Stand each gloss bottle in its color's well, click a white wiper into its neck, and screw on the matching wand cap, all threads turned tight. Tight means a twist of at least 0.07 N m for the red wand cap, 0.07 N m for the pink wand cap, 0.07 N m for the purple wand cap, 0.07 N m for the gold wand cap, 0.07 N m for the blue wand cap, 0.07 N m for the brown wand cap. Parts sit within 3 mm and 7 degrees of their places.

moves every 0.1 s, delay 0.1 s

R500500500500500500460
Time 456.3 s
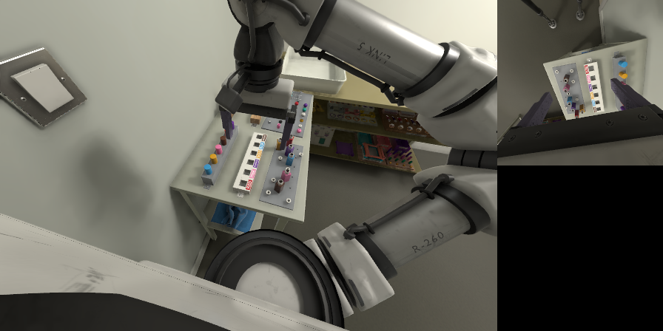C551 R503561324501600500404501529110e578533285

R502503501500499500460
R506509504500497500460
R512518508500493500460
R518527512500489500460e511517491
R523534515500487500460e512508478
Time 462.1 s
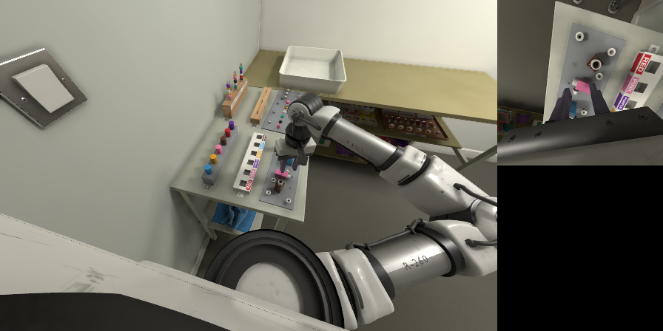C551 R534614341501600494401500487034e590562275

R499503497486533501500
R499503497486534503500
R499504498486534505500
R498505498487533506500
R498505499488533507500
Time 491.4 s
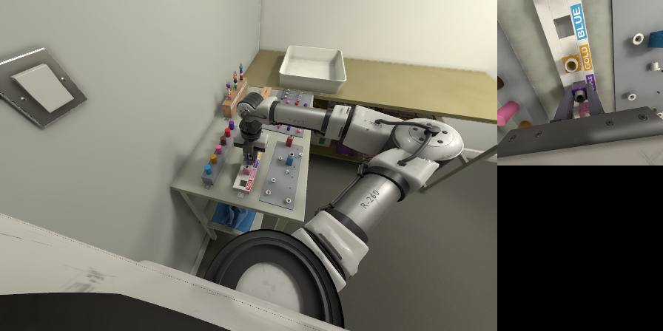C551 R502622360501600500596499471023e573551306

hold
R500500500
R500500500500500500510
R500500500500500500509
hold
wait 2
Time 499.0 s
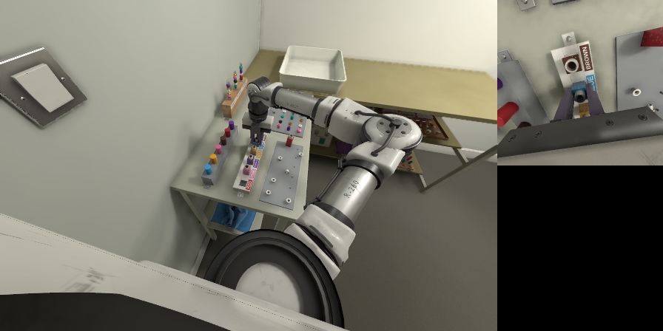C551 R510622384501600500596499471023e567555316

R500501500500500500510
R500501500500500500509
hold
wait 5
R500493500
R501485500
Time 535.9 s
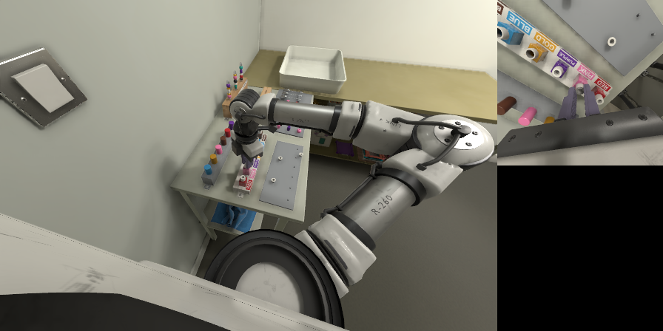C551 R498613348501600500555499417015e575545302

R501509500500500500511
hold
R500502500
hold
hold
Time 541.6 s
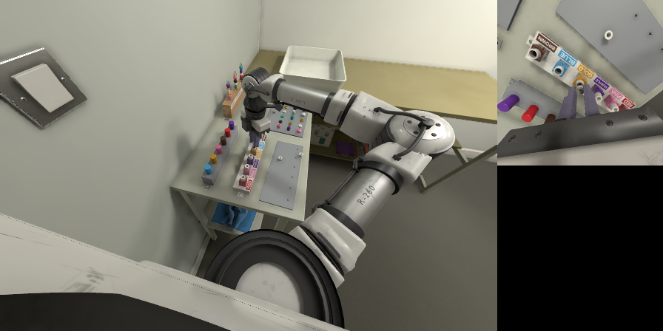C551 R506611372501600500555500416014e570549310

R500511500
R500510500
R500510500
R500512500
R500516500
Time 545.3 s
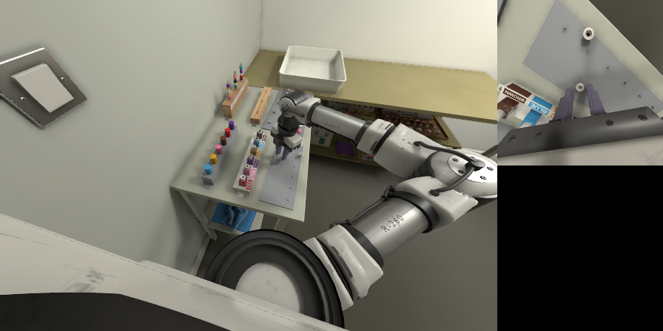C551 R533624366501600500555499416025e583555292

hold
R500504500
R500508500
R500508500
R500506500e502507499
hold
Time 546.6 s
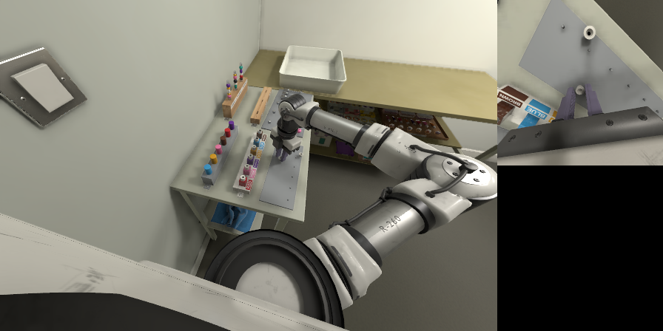C551 R533627366501600500555500416015e583557292

hold
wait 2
R499494500
R497487502
R489479508
R479475515
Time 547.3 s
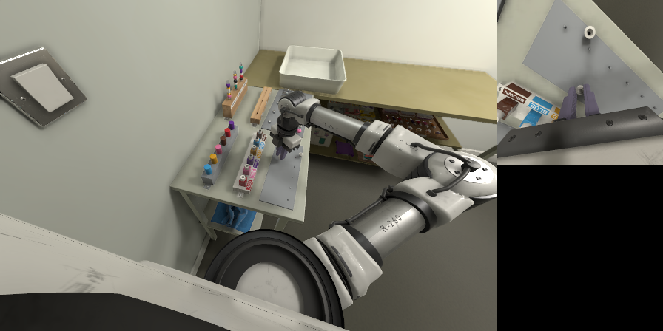C551 R532624367501600500555500416014e583556292

R471474522
R466476525
R465477525
R467480524
R472487520
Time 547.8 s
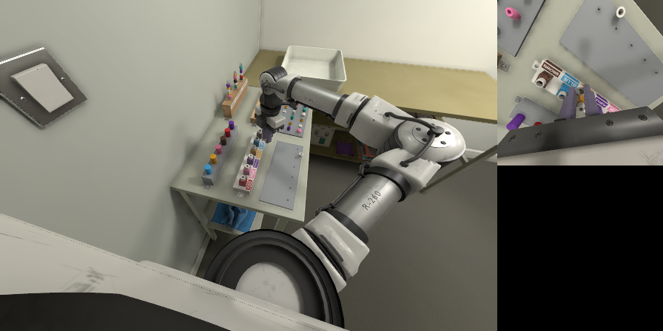C551 R517611379501600500555499416014e573550306

R479496516
R488504509
R495508504
hold
hold
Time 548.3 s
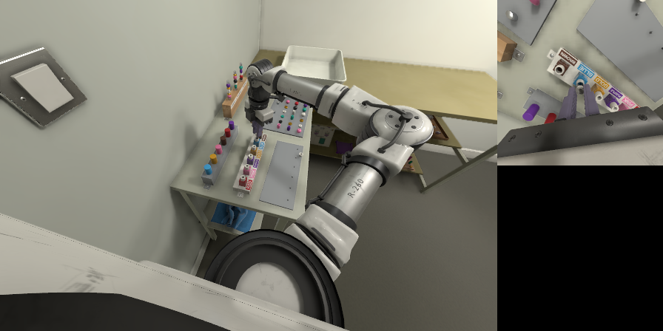C551 R510611384501600500555500416014e566549315

R501500500
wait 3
R500503500
R500506500
R500510500
R500511500
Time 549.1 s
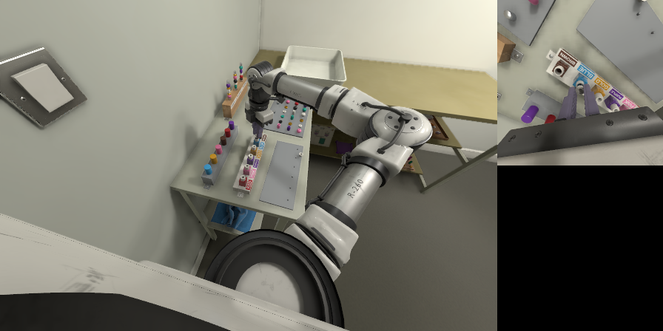C551 R510612384501600500555500416014e566550315

R500511499
R500511499
R500513500
R500517500
R500519500
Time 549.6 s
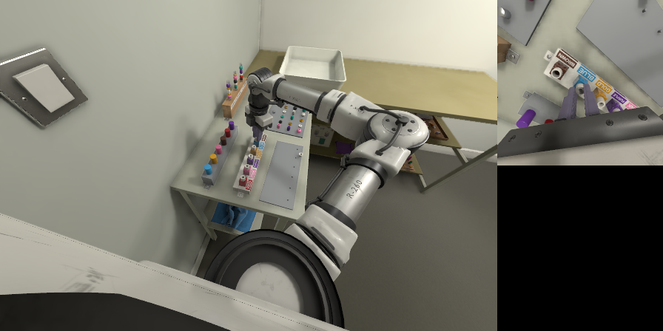C551 R510616385501600501555500416014e567552315

hold
R500510500
R500500500
R500495500
R500492500
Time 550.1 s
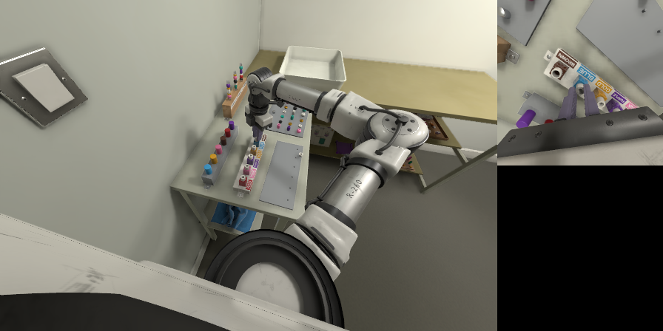C551 R510615384501600500555500416014e567552315

R500493499
hold
hold
R500504500
R500508500500500500511
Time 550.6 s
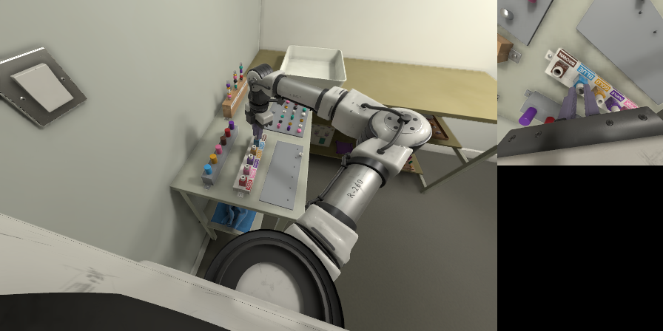C551 R510613384501600500555500416014e567550315

R500507500
R500503500
hold
hold
hold
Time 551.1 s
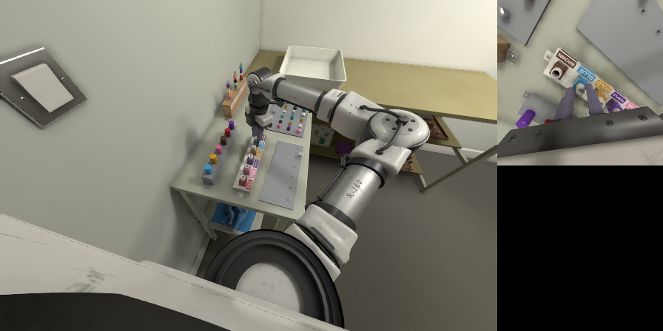C551 R510615384501600500555500416025e567552315

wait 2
R503494499
R507489498
R521492494
R536499491e520503478
R547505488e525508472
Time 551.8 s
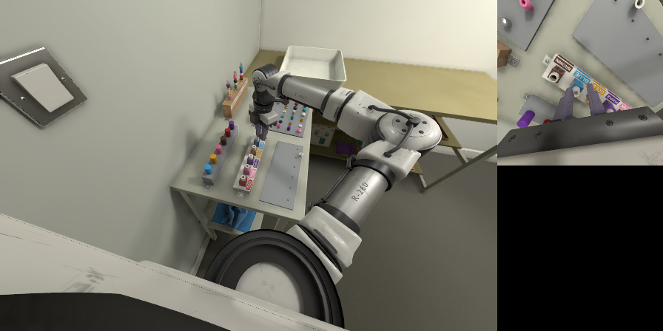C551 R516613382501600500555500416025e569550312

R550507487e525507469
R551508486
R551508486
R550509487
R547509488
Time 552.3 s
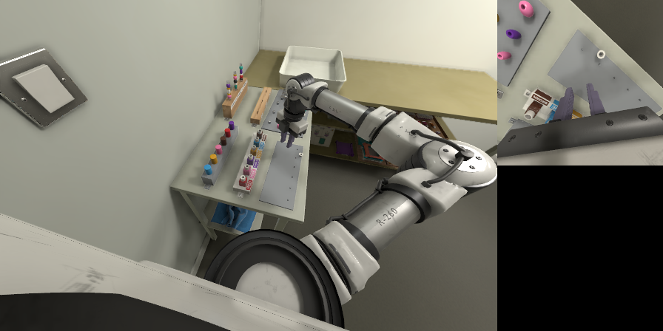C551 R541617375501600500555500416025e580553296

R538511490
R527514492
R514514496
R505512499
R501507500
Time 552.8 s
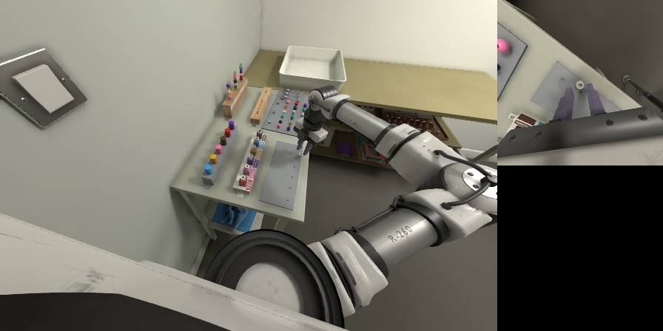C551 R556623370501600500555500416025e586557286

R500503500
hold
hold
R500504500
R500508500
R500509500
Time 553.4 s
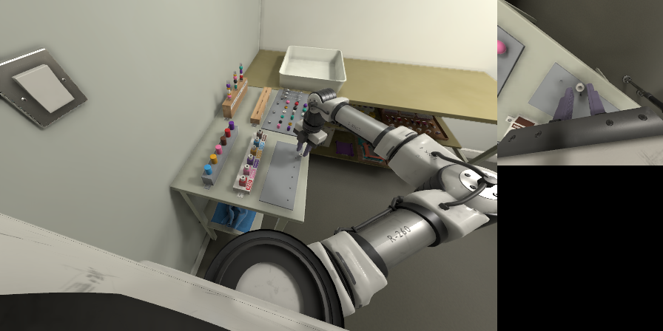C551 R556625370501600500555500416025e586558286

R500506500
R500503500
hold
hold
R500500500500499500481
hold
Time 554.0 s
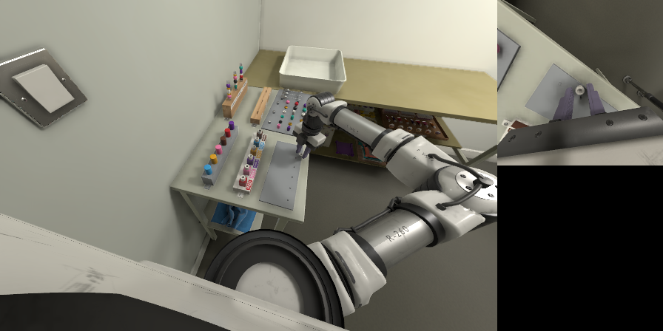C551 R556627370501600500555499416025e586559286

R500500500500500500500
hold
hold
hold
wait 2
R498492501
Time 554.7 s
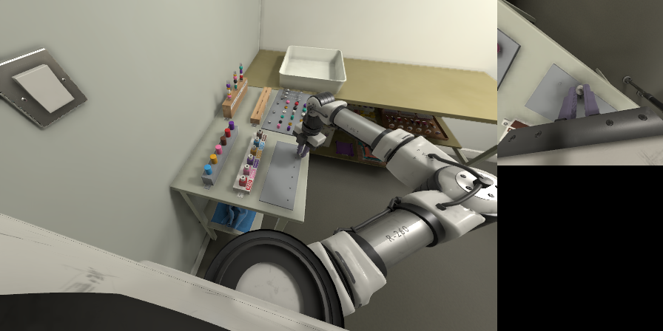C551 R556627370501600500555499417014e586559286

R495485503
R483479510
R469479517
R459480524
R455482526
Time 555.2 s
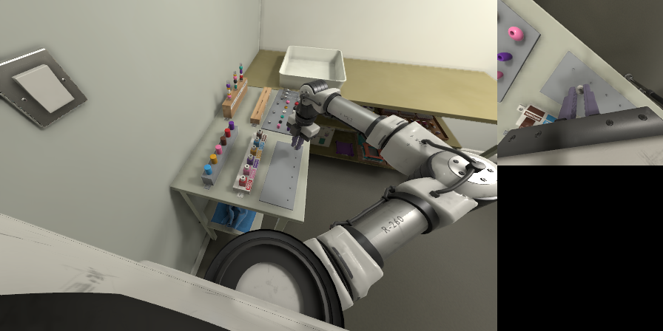C551 R547619376501600500555499417014e583555291

R453483527
R453483527
R455484526e471495535
R457486524e471497532
R462491521e473500528
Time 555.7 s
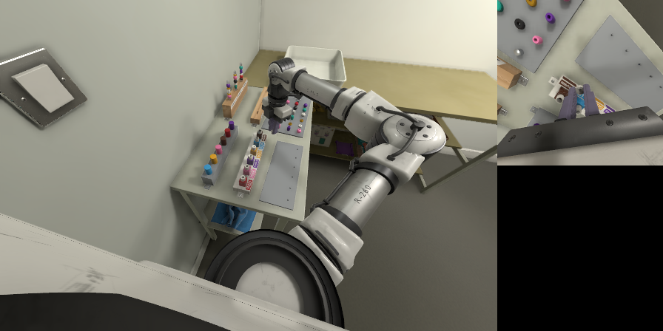C551 R524610390501600500555499417014e570551311

R470497517
R483505510
R493509504
R499508501
hold
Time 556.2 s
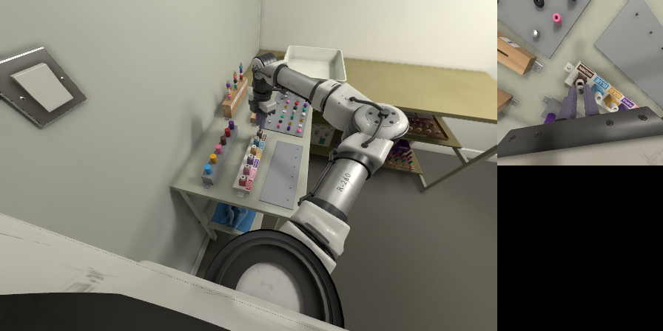C551 R514610397501600500555500417014e561552320

hold
hold
R500502500
R500506500
R500509500
R500511500
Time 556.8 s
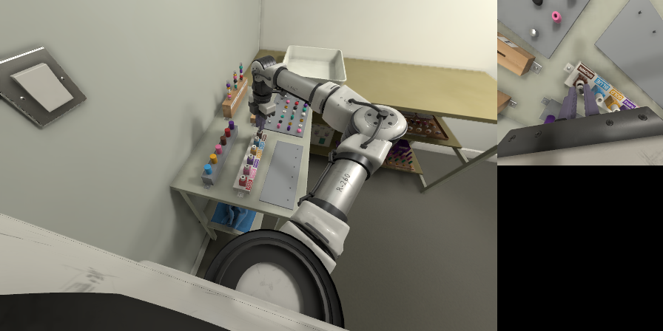C551 R514612397501600500555500417014e561553320

R501511500
R500512500
R500513500
R500518500
R500520500
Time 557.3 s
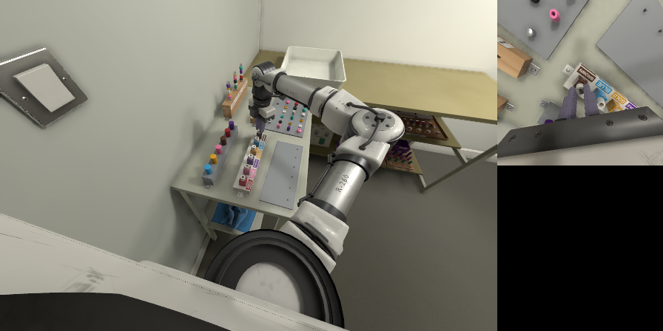C551 R514616397501600501555500417014e562555321

hold
R500510500
R500500500
R500495500
R500492500
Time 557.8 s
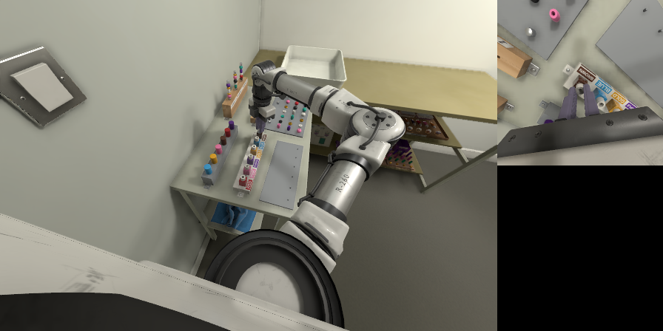C552 R514615397501600500555500417014e562554320

R500493499
R500497500
hold
hold
R500504500
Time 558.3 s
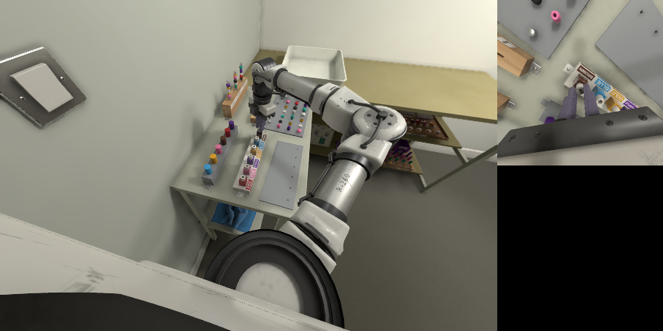C551 R514613397501600500555500417014e562553320

R500508500500500500512
R500508500
hold
hold
hold
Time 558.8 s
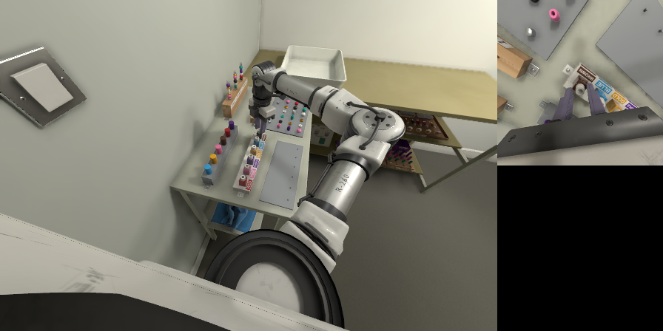C551 R514615397501600500555500417026e562554321

hold
R500497500500493500507
R499493500500484500500
R494490501500471500500
R489489503500459500500
R482489505500452500500
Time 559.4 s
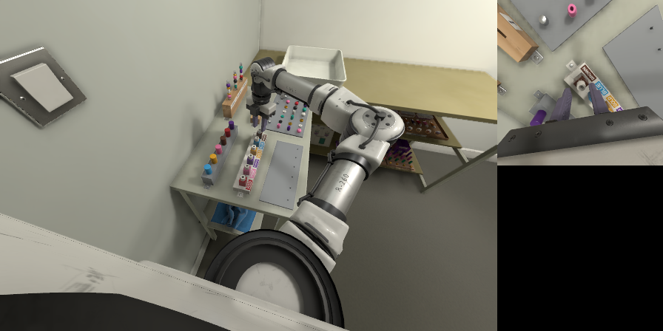C551 R512612397501600500577499436033e561554321

R476490507500450500500
R471491508500449500500
R469492509500448500500
R469492509500448500500
R469493509500448500500
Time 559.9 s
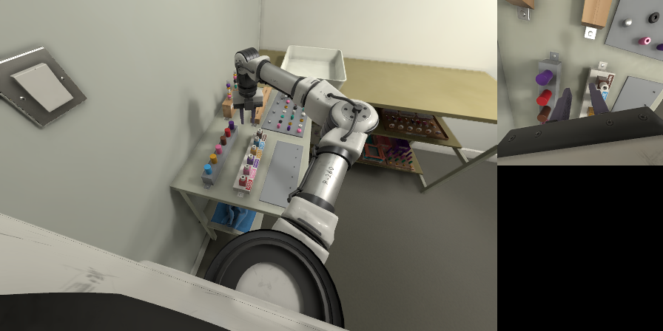C551 R499607401501600500598499521033e553554328

R471495508501449500500
R474496507501449500500
R478498506500450500500
R481500505500454500500
R487505504500465500500
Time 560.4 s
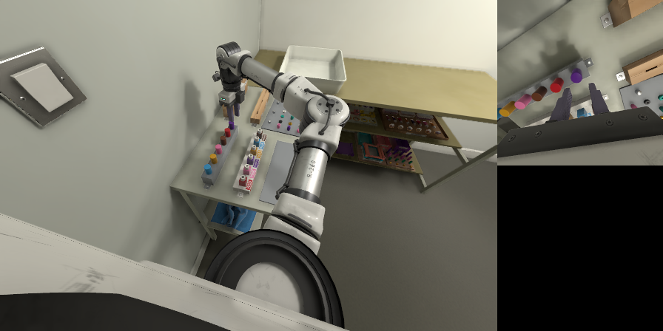C551 R486605405501600500544499590033e542555335

R493508502500477500500
R497509501500489500500
R499506500
R500503500
R500501500
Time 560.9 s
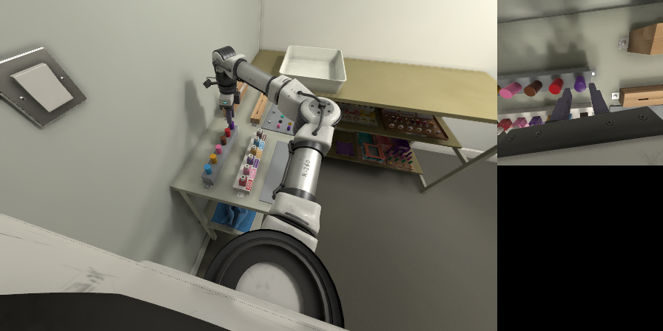C551 R483608406501600500516499599033e539557336

hold
hold
R500505500
R500510500
R500515500
R500516500
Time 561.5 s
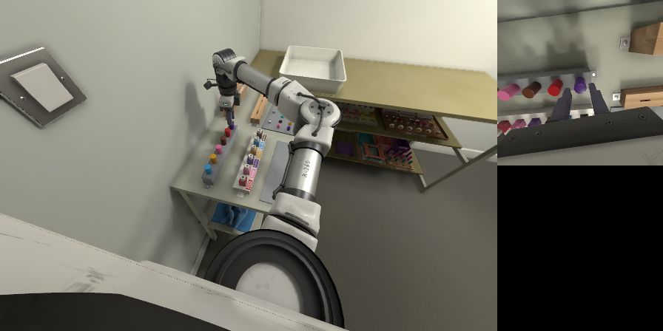C551 R483611406501600501517499599033e539558337

R501512500
R501507500
R500502500
hold
R500500500500500500486
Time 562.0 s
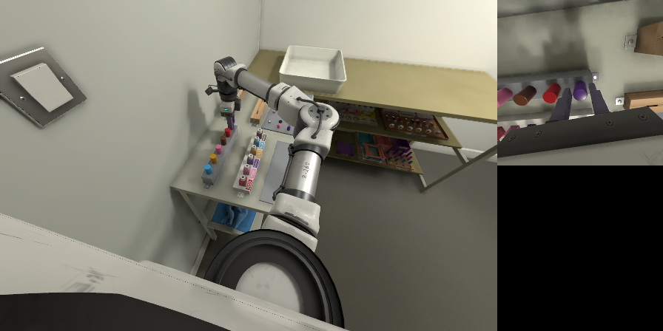C551 R483616406501600500517499599033e539561337

hold
hold
hold
hold
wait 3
R500493500500492500500
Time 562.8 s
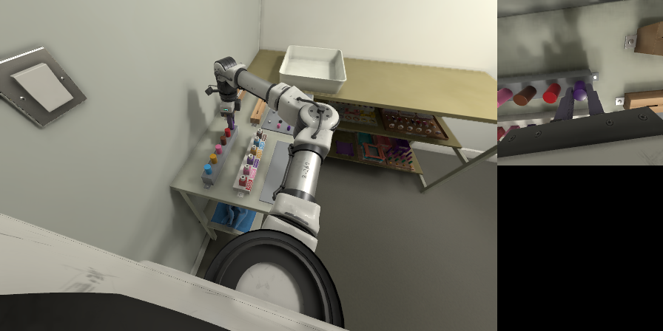C551 R483616406501600500517499599023e539561337

R500485500500482500500
R500473500500468500500
R501465498500456500500
R504460490500448500500
R509462479500445500500
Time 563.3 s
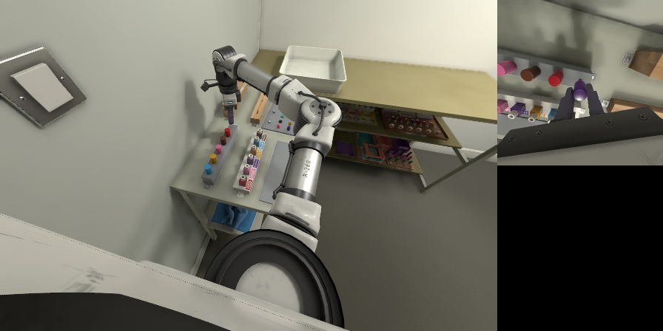C551 R483606406501600501475500597023e539556336

R516473467500445500500
R519485459500444500500
R521494455499444500500e538493475
R521497454499444500500e537495473
R521498453499444500500e535497472
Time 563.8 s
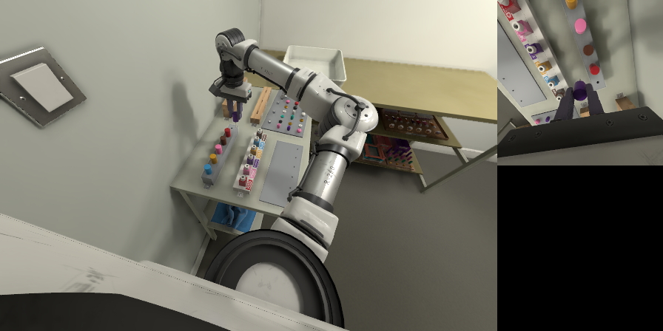C551 R490594389501600501405500533023e553551327

R521498454499444500500e533495470
R520499457499446499500e529498472
R518503460499450499500e526506475
R514509468499462500500
R510514478499476500500
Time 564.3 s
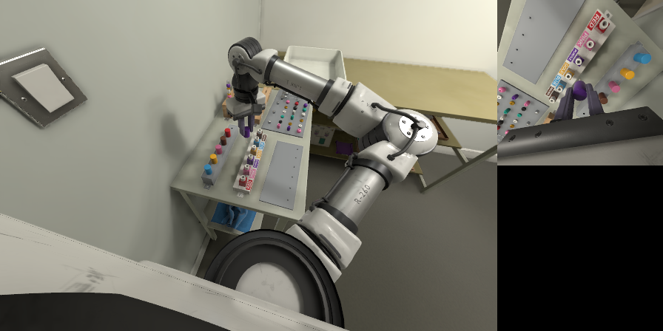C551 R499593366501600501419501441023e569551312

R505515489499488500500
R502512496
R500507499
hold
hold
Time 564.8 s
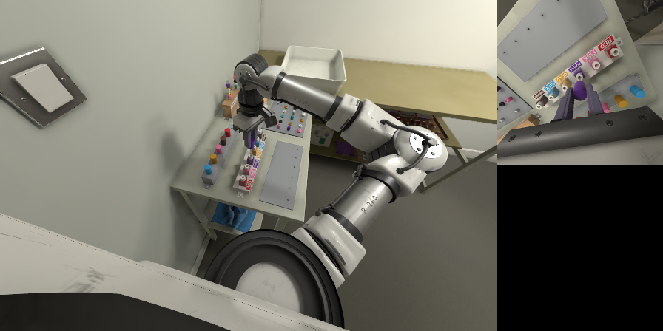C551 R502599360501600500435500424023e573556308

hold
R500503501
R500507501
R500512501
R500516500
R500518500
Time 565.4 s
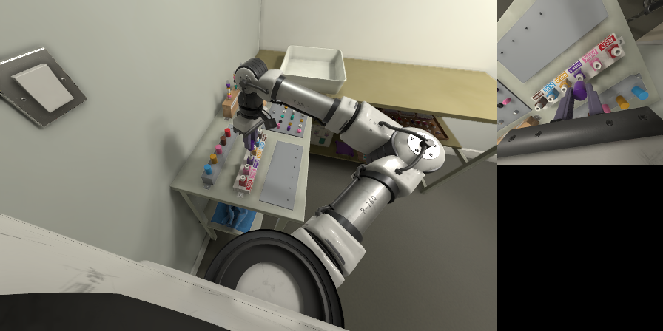C551 R502602360501600499435500424023e574557308

R500519500
R500518500
R500517499
R500514500
R500510500
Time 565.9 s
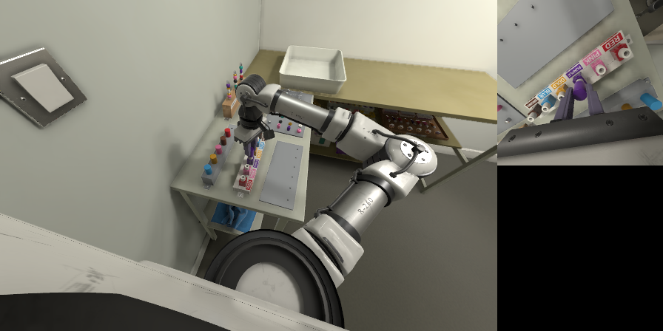C551 R502611360501600499435500424023e574562308

R500505500
R500504500
R500504500500500500500
hold
R500504500500503500500
R500504500500516500500
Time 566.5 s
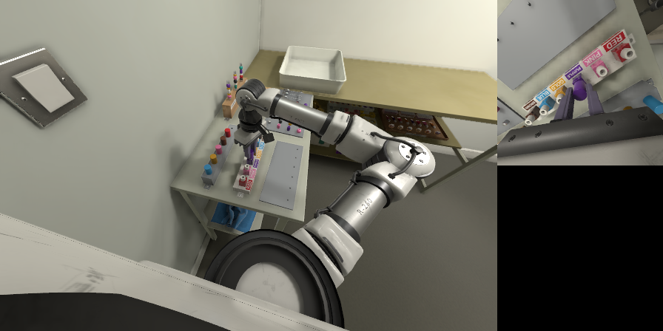C551 R502613360501600500435501424023e575563308

R500504500500532500500
R500504500500548500500
R500504500500558501500
R500504500500562501500
R500504500500563500500
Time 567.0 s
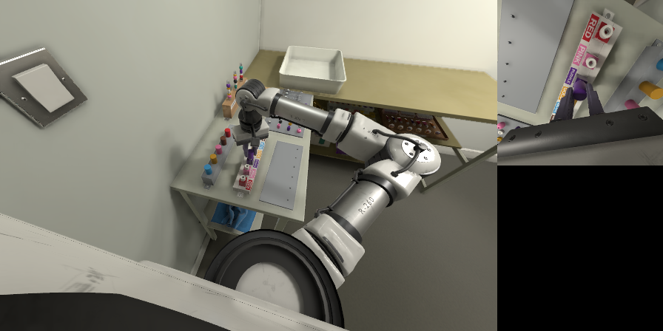C551 R502613360501600500403501476023e575560308

R500504500500563500500
R500504500500563500500
R500503500500564501500e500494498
R500503500500564500500
R500503500500563500500
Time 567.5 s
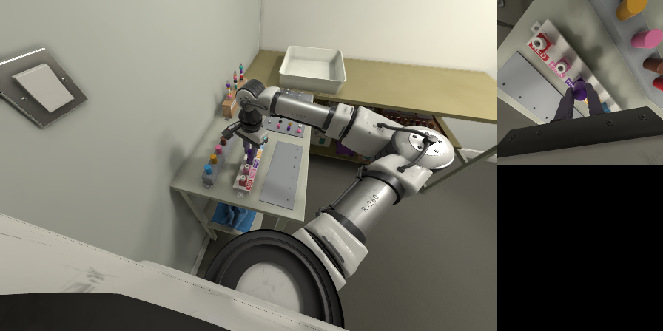C551 R502613360501600500436500577023e574555307

R500503500500563500500
R500503500500563500500
R500503500500564500500
R500503500500564500500
R500503501500563500500
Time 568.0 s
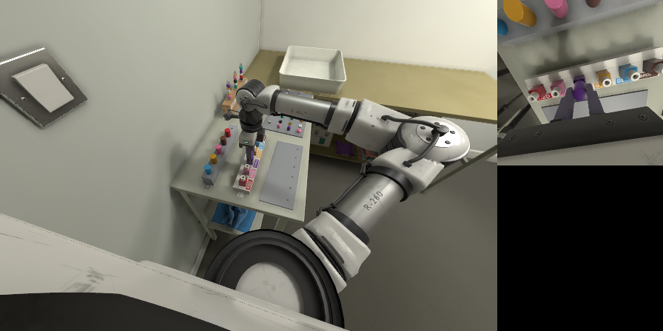C551 R502613360501600500540500591023e573548306

R500503501500563500500
R500502501500564500500e496486498
R500502500500564500500e500500500
R500502500500563499500e500502501
R500502500500563499500e500502501
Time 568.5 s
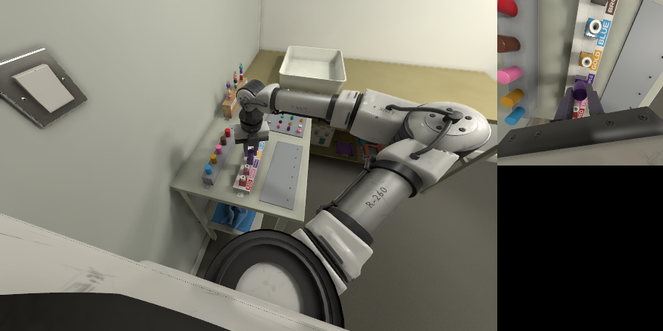C551 R502614360500600500600500504023e572542305

R500502500500564500500e501504501
R500502500500564500500
R500502500500563500500e500500500
R500502500499563500500e500503501
R500502500499562500500
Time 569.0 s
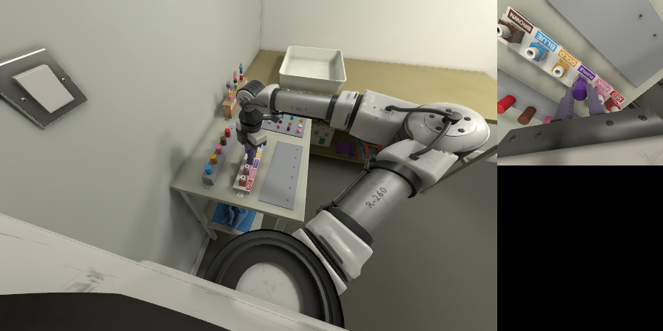C551 R502614360500600500547500412023e572542305

R500502500500555500500e496490499
R500501499500544499510
R500501500500526500507
R500501500500511500500
hold
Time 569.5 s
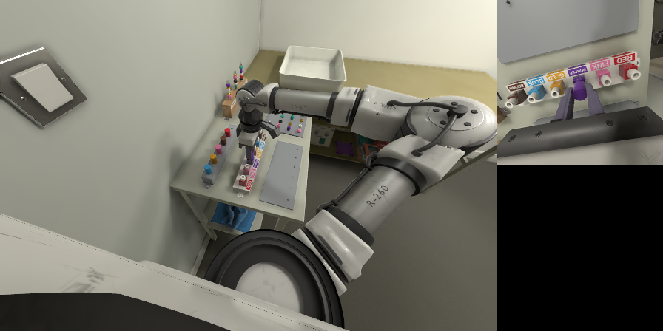C551 R502614360501600500466500406023e571539304

R500501500
hold
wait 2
R500500500500484500500
R500500500500466500500
R500500500500451500500
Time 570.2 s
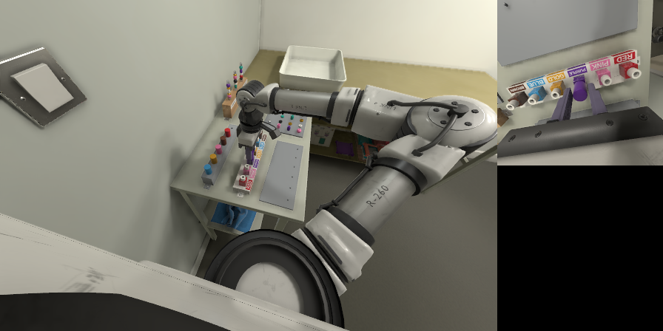C551 R502614360501600500471500404030e571539304

R500500500500443500500
R500500500500438500500e504519504
R500500500500437500500
R500500500500437500500
R500501500500438500500
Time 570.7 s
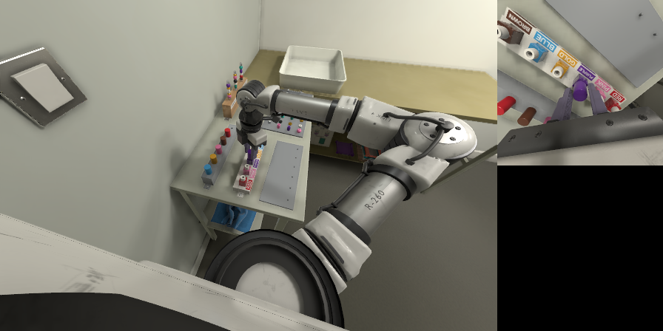C551 R502614360500600500565500424030e573547305

R500501500500438500500
R500500500500437500500
R500500500500437500500
R500500500501437500500
R500500500501437500500
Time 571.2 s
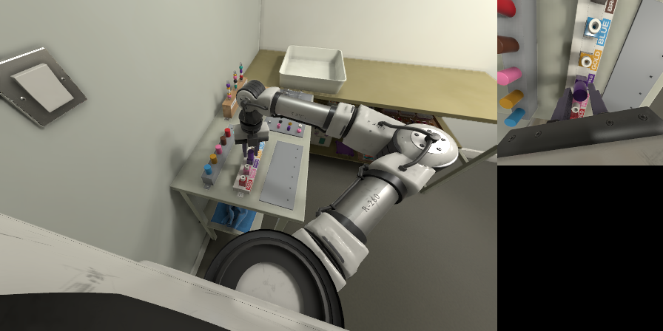C551 R502614360501600500597499525030e574554306

R500500500500437500500
R500500500500438500500
R500500500500438500500e501514502
R500500500500437500500
R500501500500437500500
